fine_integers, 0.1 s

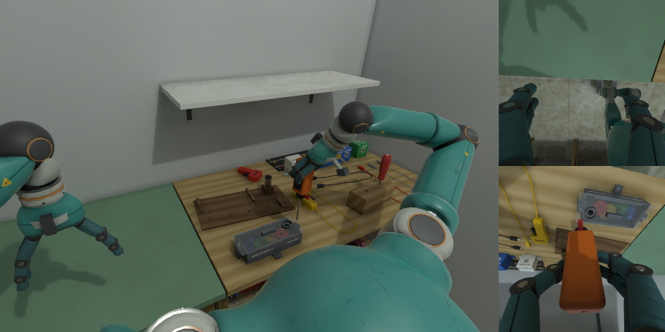R 422 -212 230, 50 11 -86, -21 98 0, 35, tips 0 -26 145, 12 26 146, -12 26 146. L 361 361 221, 0 0 -100, 0 -100 0, 126, tips 0 75 145, 12 -74 147, -12 -74 147. Base. Camera -94 239 617, 78 -41 -48, -46 -89 2
42201,-21196,22984,-2699,25939,794,3522,0,-2609,14466,1152,2617,14589,-1151,2628,14575,36078,36144,22083,31410,25,3,12610,0,7514,14544,1152,-7405,14655,-1151,-7405,14655,0,0,0

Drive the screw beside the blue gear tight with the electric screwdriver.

42190,-20903,23404,-2814,25931,831,2052,0,789,12895,1152,-323,13433,-1152,-332,13412,36090,36129,22069,31411,25,1,12610,0,7514,14544,1151,-7405,14655,-1152,-7405,14655,-7,-5,0
